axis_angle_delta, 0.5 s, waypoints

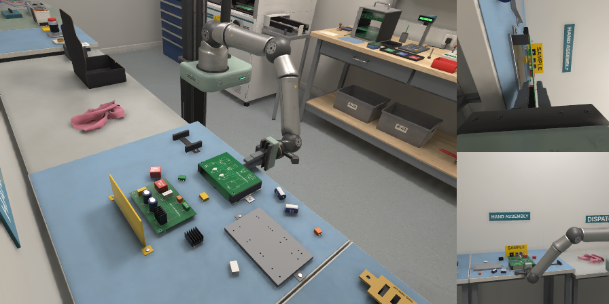R 643 -294 886, -1 -100 -1, 0 -1 100, 15. Base. Camera 1166 -855 1485, -60 54 -59, 63 78 7

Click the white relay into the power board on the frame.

position: -3.0 -1.7 4.2; rotation: 0.42 -0.81 -0.41 25.7
